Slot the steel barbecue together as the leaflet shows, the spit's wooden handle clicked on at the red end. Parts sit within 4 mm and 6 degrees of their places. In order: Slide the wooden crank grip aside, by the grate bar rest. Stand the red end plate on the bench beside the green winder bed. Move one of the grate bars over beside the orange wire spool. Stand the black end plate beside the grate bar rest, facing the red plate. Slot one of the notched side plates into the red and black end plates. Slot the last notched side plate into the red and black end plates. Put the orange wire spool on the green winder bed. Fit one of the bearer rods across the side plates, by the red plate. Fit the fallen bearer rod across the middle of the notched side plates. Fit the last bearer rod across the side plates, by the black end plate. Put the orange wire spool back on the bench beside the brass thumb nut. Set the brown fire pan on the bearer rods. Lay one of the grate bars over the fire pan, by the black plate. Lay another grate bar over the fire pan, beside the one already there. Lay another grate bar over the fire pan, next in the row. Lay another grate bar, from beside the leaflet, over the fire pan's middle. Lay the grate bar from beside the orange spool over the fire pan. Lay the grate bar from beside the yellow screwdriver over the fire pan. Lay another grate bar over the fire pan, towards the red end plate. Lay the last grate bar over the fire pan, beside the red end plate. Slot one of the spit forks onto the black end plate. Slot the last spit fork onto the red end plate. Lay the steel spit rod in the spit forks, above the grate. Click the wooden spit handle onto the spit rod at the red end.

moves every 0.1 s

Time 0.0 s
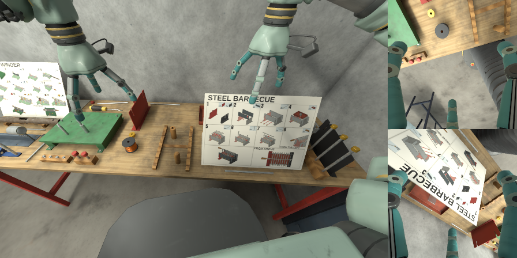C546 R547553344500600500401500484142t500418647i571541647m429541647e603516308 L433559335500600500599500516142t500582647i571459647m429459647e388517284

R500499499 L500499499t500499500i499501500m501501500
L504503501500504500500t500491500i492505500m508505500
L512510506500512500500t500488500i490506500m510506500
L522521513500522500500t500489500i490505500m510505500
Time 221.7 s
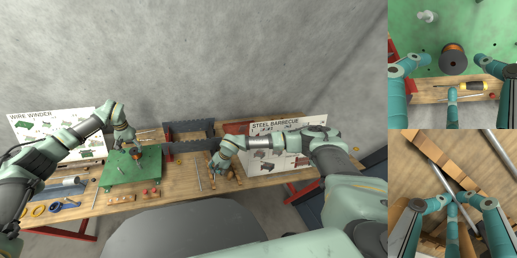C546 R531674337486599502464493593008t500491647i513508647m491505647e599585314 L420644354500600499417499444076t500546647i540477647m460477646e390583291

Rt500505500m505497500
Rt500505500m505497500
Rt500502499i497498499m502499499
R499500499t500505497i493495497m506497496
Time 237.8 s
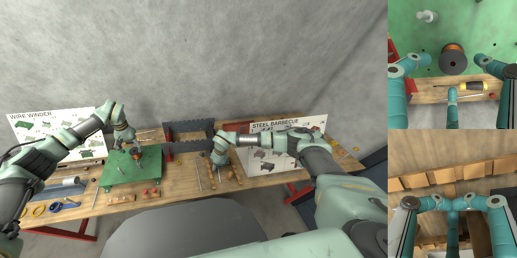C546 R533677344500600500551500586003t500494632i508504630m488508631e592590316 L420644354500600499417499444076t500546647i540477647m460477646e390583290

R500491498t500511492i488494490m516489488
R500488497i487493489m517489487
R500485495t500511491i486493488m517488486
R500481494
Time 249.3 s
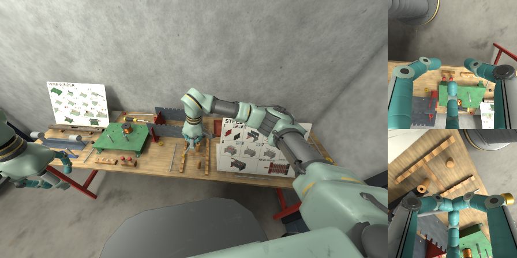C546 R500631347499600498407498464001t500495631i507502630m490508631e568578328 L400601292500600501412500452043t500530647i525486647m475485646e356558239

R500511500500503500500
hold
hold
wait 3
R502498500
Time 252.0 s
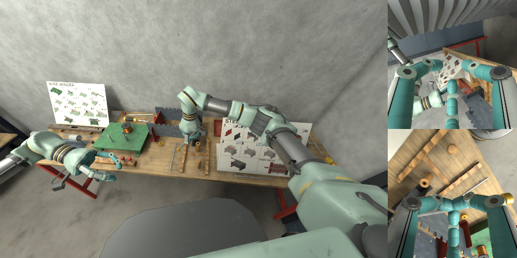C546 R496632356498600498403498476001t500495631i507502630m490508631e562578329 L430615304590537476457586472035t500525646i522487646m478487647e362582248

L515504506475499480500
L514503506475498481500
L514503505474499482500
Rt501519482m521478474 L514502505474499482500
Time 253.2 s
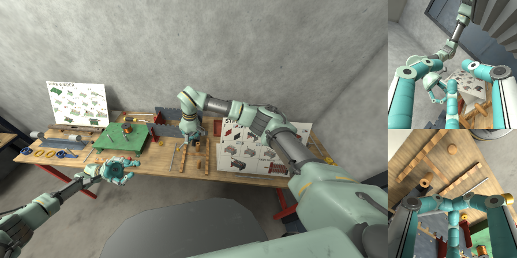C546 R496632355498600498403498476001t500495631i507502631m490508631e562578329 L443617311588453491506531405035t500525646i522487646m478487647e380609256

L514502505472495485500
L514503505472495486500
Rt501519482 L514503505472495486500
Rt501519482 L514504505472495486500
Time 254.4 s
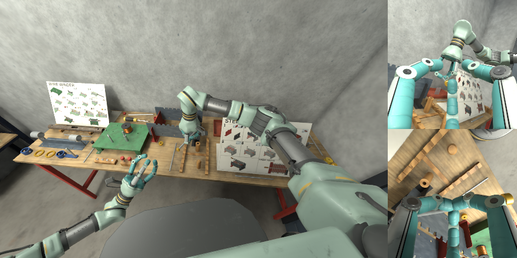C546 R495632356498600498403498476001t500495631i507502631m490508631e561578329 L456621320553447566513428432035t500525646i522487646m478487647e382619236

Rt501519482 L515505506469494491500e501503485
Rt501519482m521477474 L516506507469495492500
Rt501519482 L517507507469496493500
Rt501519482 L518507506471498496500e509510486
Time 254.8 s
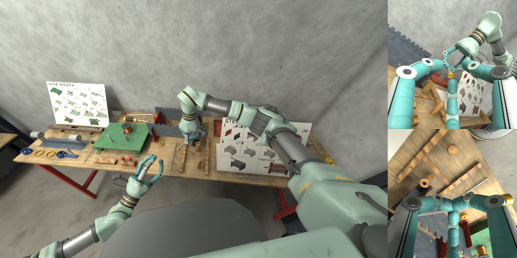C546 R495632356498600498403498476001t500495631i507502631m489508631e561578329 L461625324545472585509407464035t500525646i522487646m478487647e383621230

Rt501519482 L517506505474500497500
Rt501519482 L518506505476503499500e499498509
Rt501519482 L520507507476507500500e487483535
Rt501519482 L521509508476510502500e480472550
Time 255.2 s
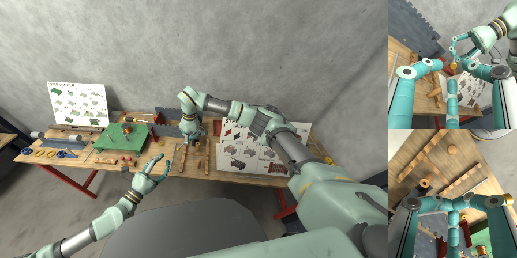C546 R495632356498600498403498476001t500495631i507502631m489508631e561578330 L467628326549497587506400492035t500525646i522487646m478487647e383621232

Rt501519482 L514508506482508502500
Rt501519482 L507505502
Rt501519482
R502498497500500500500t501519482
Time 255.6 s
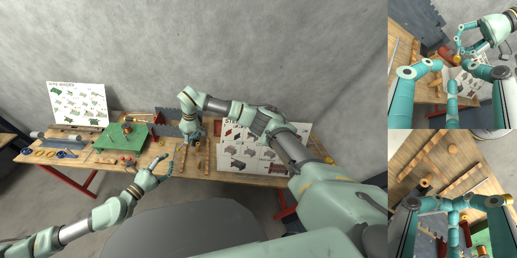C546 R495632355498600498403498476001t500495631i507502631m489508631e561578329 L470630327553508584508400504035t500525646i522487646m478487647e380615241

Rt501519482
Rt501519482
Rt501519482
R500499500t501519482
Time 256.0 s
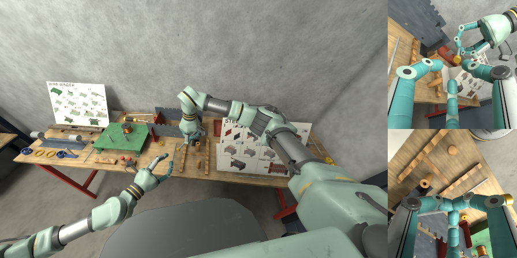C546 R496632356498600498403498476001t500495631i507502631m489508631e562578329 L470630327553508584508400504035t500525646i522487646m478487647e379615241

R500499500t501519482 L501499501
Rt501519482
Rt501519482
Rt501519482
Rt501519482
Rt501519482
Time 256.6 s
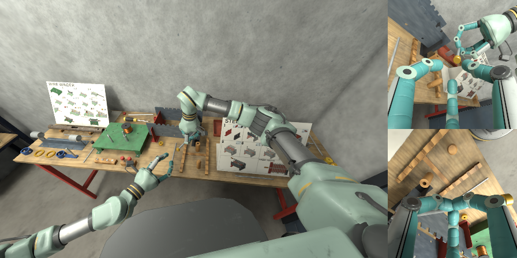C546 R495632356498600498403498475001t500495631i507502631m489508631e561578329 L470630327553508584508400504035t500525646i522487646m478487647e380615241

Rt501519482 L503500500497502500500
Rt501519482 L508502502492505501500
Rt501519482 L509503503491506501500
Rt501519482 L507502502493505501500
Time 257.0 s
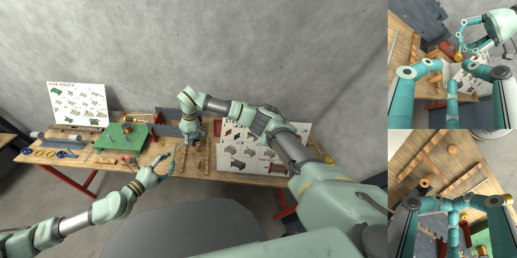C546 R495632356498600498403498475001t500495631i507502631m489508631e561578329 L472632328557515581509401512035t500525646i522487646m478487647e378612246

Rt501519482
Rt501519482
Rt501519482 L501498498
Rt501519482
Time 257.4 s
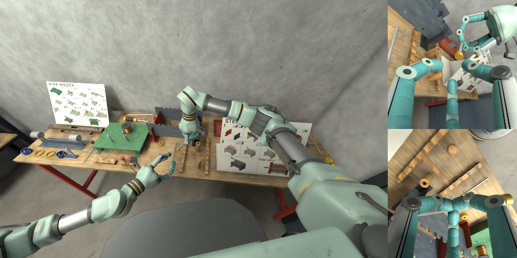C546 R495632356498600498403498475001t500495631i507502631m489508631e561578329 L473632328559516579509401513035t500525646i522487646m478487647e378611248

Rt501519482
Rt501519482
Rt501519482 L502498499
Rt501519482 L502498498
Rt501519482
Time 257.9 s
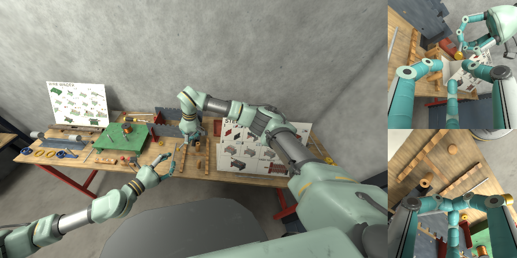C546 R495632356498600498403498476001t500495631i507502631m489508631e561578329 L473632328558516580509401513035t500525646i522487646m478487647e378611248

Rt501519482m521478475 L501499498
Rt501519482
Rt501519482
Rt501519482 L501499500
Rt501519482 L504498503
Rt501519482 L507497507
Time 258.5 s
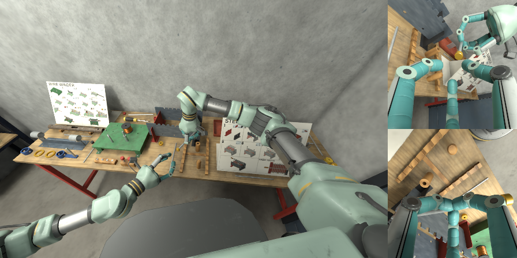C546 R495632356498600498403498475001t500495631i507502631m489508631e561578329 L473632328558516579509401513035t500525646i522487646m478487647e378611248

Rt501519482 L510497510
Rt501519482 L510497511
Rt501519482 L510497511
Rt501519482 L510497511
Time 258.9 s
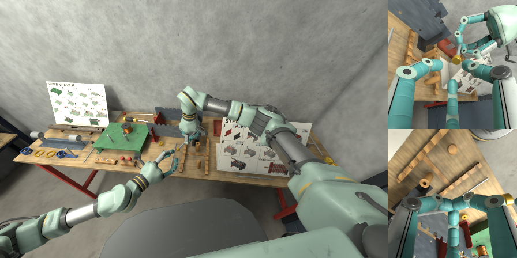C546 R495632356498600498403498476001t500495631i507502631m489508631e561578329 L476631332559516579509401513035t500525646i522487646m478487647e380611253

Rt501519482 L510497511500501501500
Rt501519482 L509497510
Rt502519482 L506497506
Rt502519482
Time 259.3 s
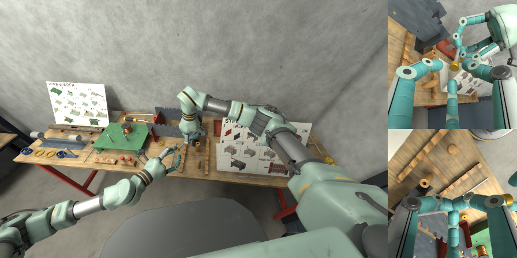C546 R495632356498600498403498475001t500495631i507502631m489508631e561578329 L479631336559517579510401513035t500525646i522487646m478487647e382611257

Rt502519482
Rt502519482 L501499499
Rt502519482 L501499499
Rt502519482 L502499500
Rt502519482 L505498504
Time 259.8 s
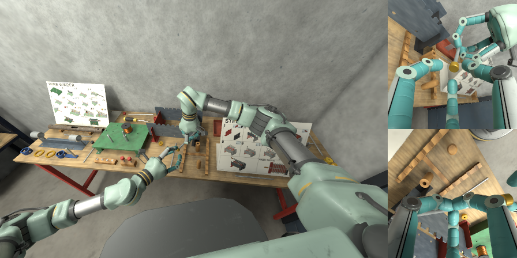C546 R495632356498600498403498475001t500495631i507502631m489508631e561578329 L479631336559517579510401513035t500525646i522487646m478487647e383611258

Rt502519482 L508498509
Rt502519482 L508498509
Rt502519482
Rt502519482
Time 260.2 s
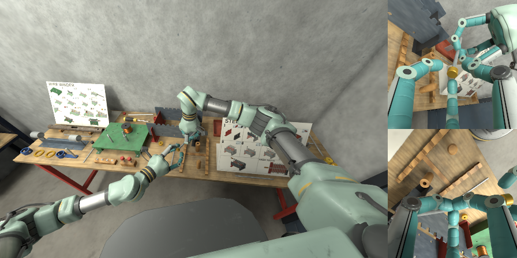C546 R495632356498600498403498476001t500495631i507502631m489508631e561578329 L481630339559517579510401513035t500525646i522487646m478487647e384611261

Rt502519482
Rt502519482
Rt502519482
Rt502519482
Rt502519482 Lt500495500i496502500m504502500
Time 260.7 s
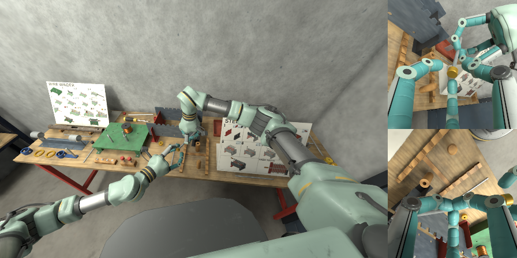C546 R495632356498600498403498475001t500495631i507502631m489508631e561578329 L481630339559517579510401513035t500525646i522487646m478487647e385611261

Rt502519482m521477475
Rt502519482 Lt500495500i496503500m504503500
Rt502519482 Lt500495500i496503500m504503500
Rt502519482 Lt500495500i496503500m504503500
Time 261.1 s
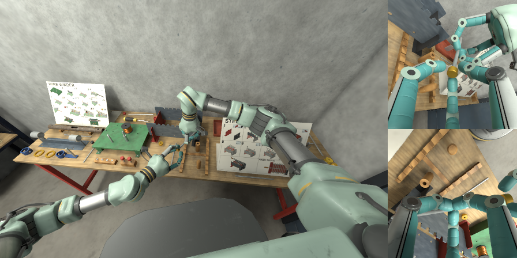C546 R495632356498600498403498476001t500495631i507502631m489508631e561578329 L481630339559517579510401513023t500518646i517490647m483490647e385611261

Rt502519482 Lt500495500i496502500m505502500
Rt502519482 Lt500495500i496502500m505502500
Rt502519482 Lt500499500i496502500m505502500
Rt502519482 Lt500501500i496503500m500501500
Rt502519482 Lt500487493i484509490m517510489
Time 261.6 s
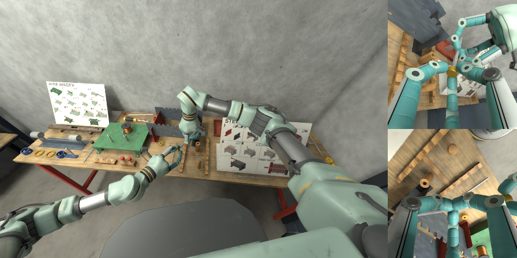C546 R495632356498600498403498476001t500495631i507502631m489508631e561578329 L481630339559517579510401513016t500516647i514492647m486492648e384611261

Rt502519482 Lt500473483i469517475m532518474
Rt502519482 Lt500470481i467518471m535519470
Rt502519482 Lt500475484i471516476m531517475
Rt502519482 Lt500476485
Rt502519482 Lm531518475
Rt502519482
Rt502519482
Rt502519482
Rt501510492i487494489m513488489
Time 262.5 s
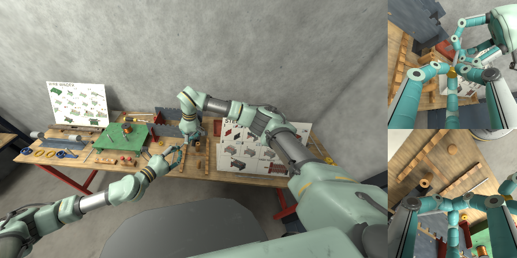C546 R495632355498600498403498475001t500495631i507502631m489508631e561578329 L481630339559516579510401513011t500513645i512493646m488493646e385612261

Rt500499500i499500500m501500500
Rt500498500i501501500m499500500
Rt500498500i502502500m498501500 Lt500473483i467518471m534520470
Rt500497499i503502499m497501499 Lt500476486i471516476m531518475
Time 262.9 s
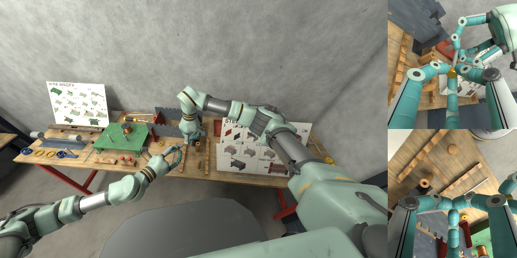C546 R495632356498600498403498476007t500492632i509504631m487509632e561578329 L481630339559517579510401513011t500513645i511493646m487493646e385612261

Rt500490499i506504500m493503500
Rt500489500i507505501m492503500
Ri506505502m496501501
Rt500496501m500499501
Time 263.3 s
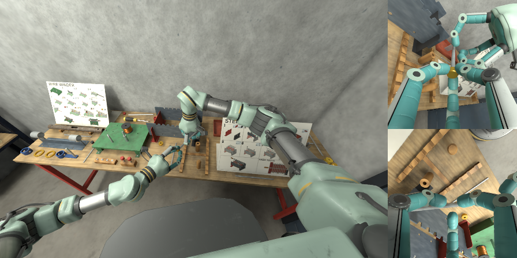C546 R495632356498600498403498476024t500481632i516508632m481511632e561578329 L481630339559517579510401513011t500513646i511493645m487494646e384611261

hold
R501497499 Lt500476485i473516478m532516475
R501493499
R501488499
R500482498
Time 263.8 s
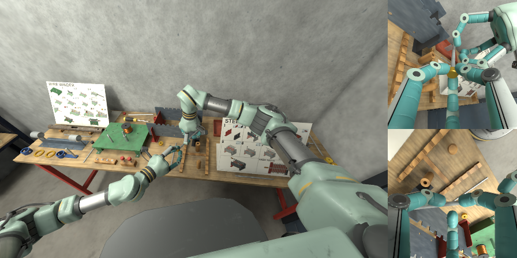C546 R495630356498600498403498475024t500480633i517509633m483510633e561577329 L481630339559517579510401513011t500513646i511493645m487494646e384611261

R500475498
R500466499
R501463499
R501466499
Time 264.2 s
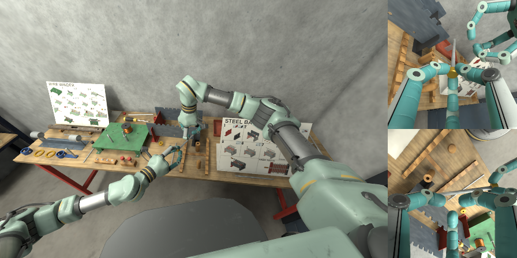C546 R495620356498600498403498475024t500480633i517509633m483510633e561570331 L481630339559517579510401513011t500513646i511493645m487494646e384611261

R501476498
hold
R501495499
hold
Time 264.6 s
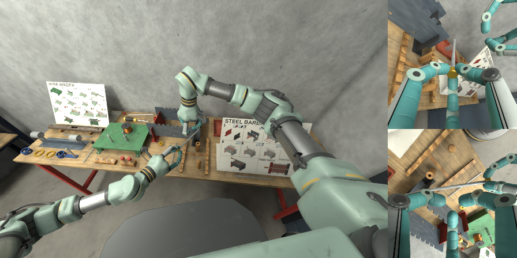C546 R495614356498600498403498475024t500480633i517509633m483510633e561566332 L481630339559517579510401513011t500513646i511493645m487494646e384611261

hold
L490496498502494499500
L478494497503488499500t499475484i473517478
L462495496504480498500
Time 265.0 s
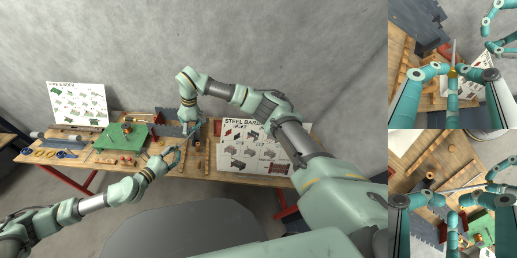C546 R495614356498600498403498475024t500480633i517509633m483510633e561566331 L478630339555515582509401513011t500513646i511494645m487494646e384613258

L453500495505476498500
L450514495505477498500t499474483i471517476m534517473
L452529496504481499500t499471480i467519471m537519468
L459543498503487499500t499468476i465521466m539521462
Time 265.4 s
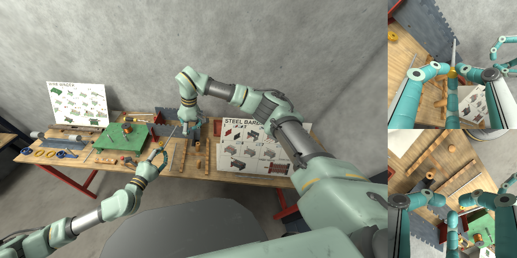C546 R495614356498600498403498475024t500480633i517509633m483510633e561566332 L461634338532510594504401509011t500513646i511494645m487493646e384619244

L466551499503490499500t499467475i463522464m540522460e511516474
L471555500502492499500t499467475
L474555500502493499500t499468476
L478547500501494500500
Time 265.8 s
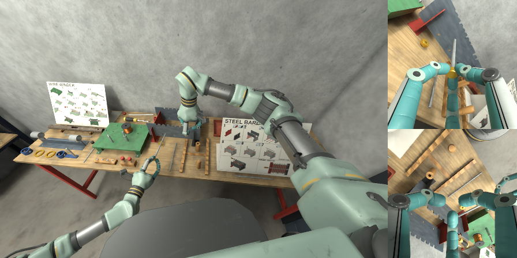C546 R495615356498600498403498476024t500480633i517509633m483510633e561566332 L449653339521507597502400507010t500512645i511494645m488493646e388624236

L484537500501495500500t499469478i465521467m539520464
L491520500t499469477i465521466m539521463
L496509500t499469478i465521467
Lt499474483i470518475m534518472
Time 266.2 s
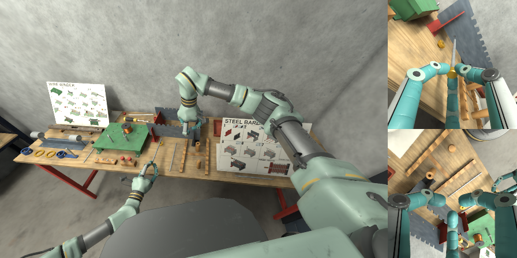C546 R495615356498600498403498475024t500480633i517509633m483510633e561566332 L444663339517506598501400506011t500512645i511494645m488493646e391627234

Lt499472480i467519471m536519467
Lt499469477i464521466m539521462
Lt499467476i463522464m540522460
Lt499468476
Lt499468476
L500497500501500500500t499468476
Lt499468476
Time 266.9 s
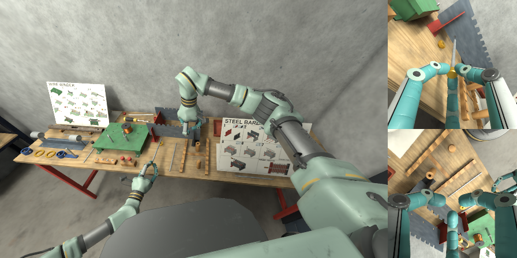C546 R495615356498600498403498475024t500480633i517509633m483510633e561566332 L444663339517506598501400506010t500512645i511494645m488493646e391627235

Lt499468476
Lt499468476i463521464
Lt499468476
Lt499468476
L501499501t499468476
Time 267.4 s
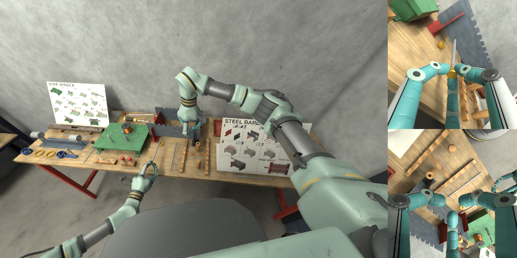C546 R495615356498600498403498475024t500480633i517509633m483510633e561566332 L444663339517506598501400506010t500512645i511493645m488493646e391627235

L502499506t499468476
L503498511499499500500t499468476
L504498514t499468476
L504498512t499468476
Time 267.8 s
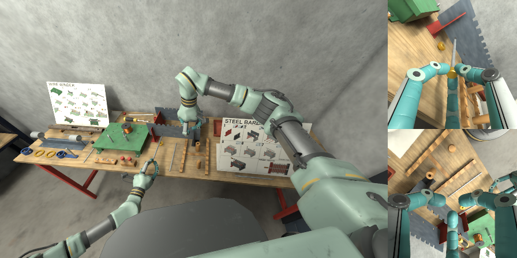C546 R495615356498600498403498475024t500480633i517509633m483510633e561566332 L444663343516507598501400507010t500512645i511493645m488493646e393628237

Lt499468476
Lt499468476
Lt499468476
Lt499468476
Lt499468476
Lt499468476
Lt498468476
Lt498468476
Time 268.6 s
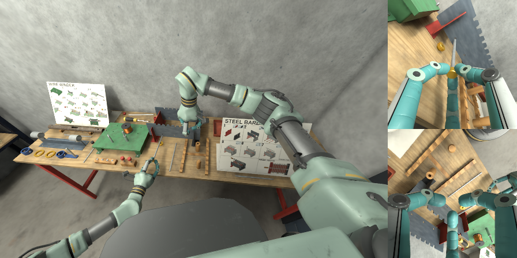C546 R495615356498600498403498475024t500480633i517509633m483510633e561566332 L445663345516507598501400507010t500512645i511493645m488493646e393628238

Lt498468476m541521460
Lt498468476
Lt498468476
Lt498468476
Lt498468476
Lt498468476
L501498501t498468476
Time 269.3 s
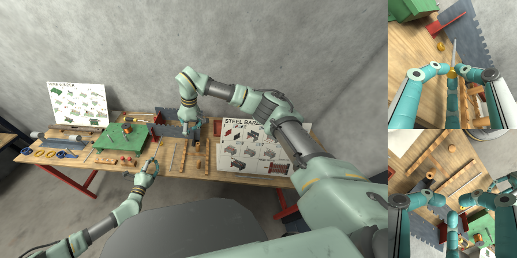C546 R495615356498600498403498475024t500480633i517509633m483510633e561566332 L445663345516507598501400507010t500512645i511493645m488493646e393628238

L501498504t498468476
L502498506t498468476
L502498507t498468476
L502498506500500500500t498468476
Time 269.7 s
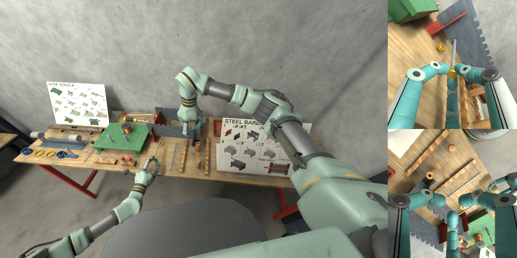C546 R495615356498600498403498475024t500480633i517509633m483510633e561566332 L445663347516507598501400507010t500512645i511493645m488493646e394628240

L502498506t498468476
Lt498468476
L501498501t498468476
Lt498468476
Lt498468476
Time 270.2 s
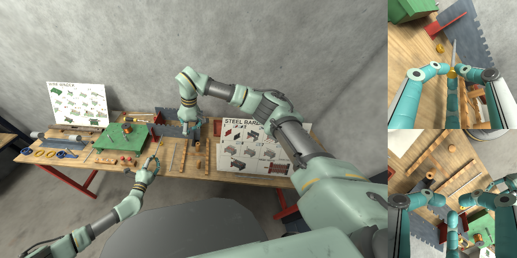C546 R495615356498600498403498475024t500480633i517509633m483510633e561566332 L445663348516507598501400507010t500512645i511493645m488493646e395629241

Lt498468476
L501498500t498468476
L502498507t498468476
L503498515t498468476m541522459
L504498526t498468476
L505498534t498468476
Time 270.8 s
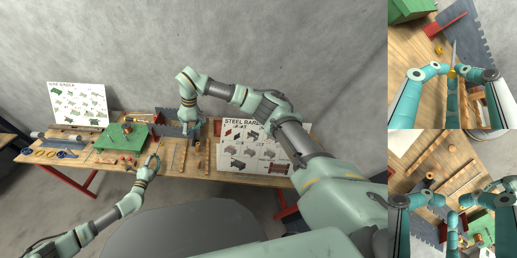C546 R495615356498600498403498476024t500480633i517509633m483510633e561566332 L446663353516507598501400507010t500512645i511493645m488493646e396629244

L506498539t498468476
L506498540t498468476
L506498539t498468476
L506498538t498468476
